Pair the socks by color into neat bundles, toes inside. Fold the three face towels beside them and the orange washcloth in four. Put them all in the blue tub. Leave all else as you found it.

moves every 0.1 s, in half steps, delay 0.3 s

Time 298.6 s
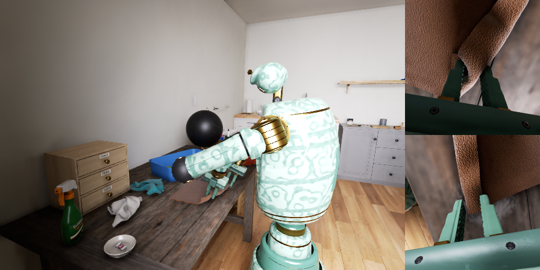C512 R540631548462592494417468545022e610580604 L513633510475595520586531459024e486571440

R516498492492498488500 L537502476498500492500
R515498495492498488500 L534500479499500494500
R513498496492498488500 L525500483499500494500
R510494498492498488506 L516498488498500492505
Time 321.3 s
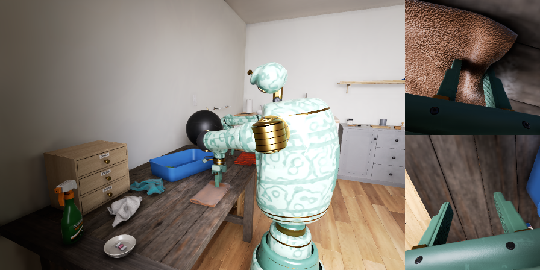C512 R546603606500600500410500544058e617549615 L524636549496600492541509591031e508555489

hold
L502504499502500499496
hold
L500504500500500500496
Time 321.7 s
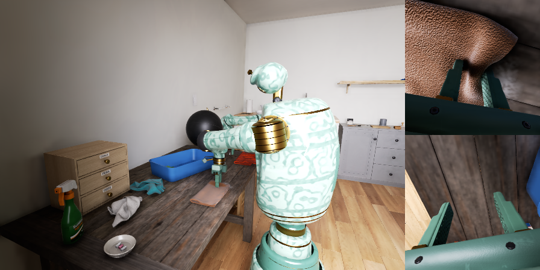C512 R546603606500600500410500544058e617549615 L524636549496600492541509591027e508556489

hold
hold
hold
L502506499502500499496
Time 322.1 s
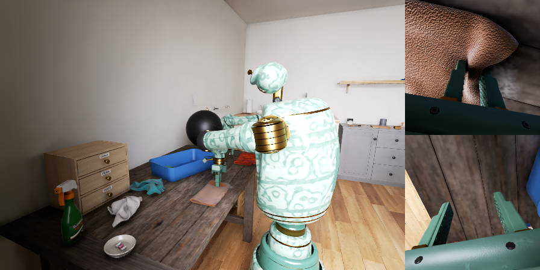C512 R546603606500600500410500544058e617549615 L524636549496600492541509591020e508555489

hold
L502506499499500498496
hold
hold
hold
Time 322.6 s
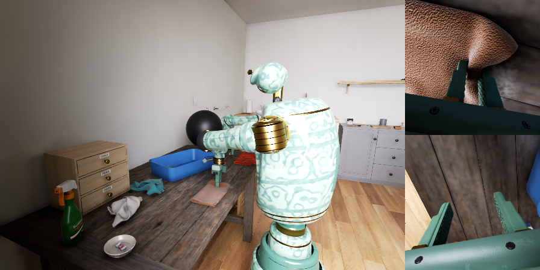C512 R546603606500600500410500544058e617549615 L524636549496600492541509591014e508555489

L503506501502498499496
hold
L500506500502500499497
hold
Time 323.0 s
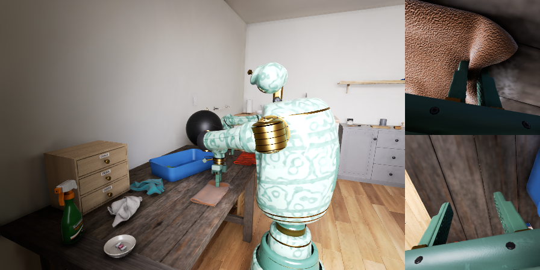C512 R546603606500600500410500544058e617549615 L524636549496600491541510591013e508556489

L500506500500500500497
L502506499500500500505
hold
hold
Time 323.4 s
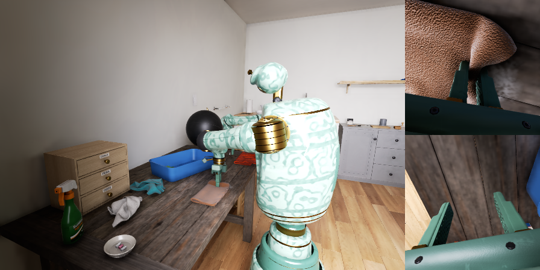C512 R546603606500600500410500544058e617549615 L524636549497600492541509591012e508556489

hold
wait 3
L499490498509500496500
L497472495516500492500
L495462489520500491505
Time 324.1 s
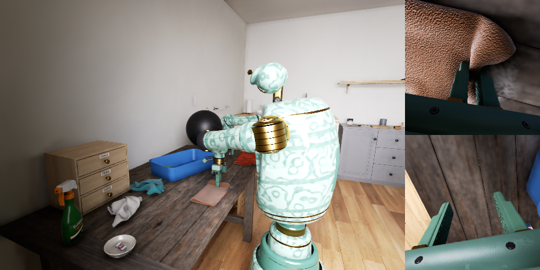C512 R546603606500600500410500544058e617549615 L524636549496600492541509591011e508555489

L494456483520502491500
L489454477520502491500
L486452471520500491500
L482456462520500491500
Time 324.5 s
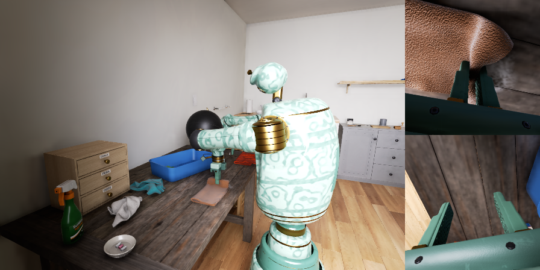C512 R546603607500600500410500544058e617549615 L523628547502600505542494591011e498551480

L481462456520500491500
L479474452522500490500
L477484451521500488500
L476490449521500488500
